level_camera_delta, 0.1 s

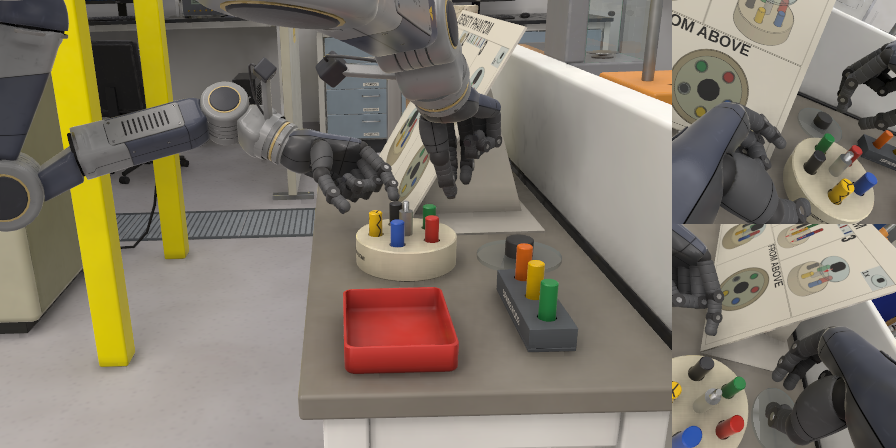R 130 230 782, 16 98 15, 38 -20 90, 20, tips 15 30 123, 24 66 125, 6 65 124, -10 40 66, -21 39 59. L 32 272 857, 42 53 -74, -88 3 -48, 38, tips 15 -11 125, 15 -83 126, 6 -44 74, -10 -40 66, -21 -39 59. Base. Camera 332, -1 34 94, 100 3 0

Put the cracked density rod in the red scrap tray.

R459504502506508498495t501505499i499497499m500497499r500500499l500500499 L500500500500500500499t499500500i500501500m500500500r499501500l500500500 B500500500
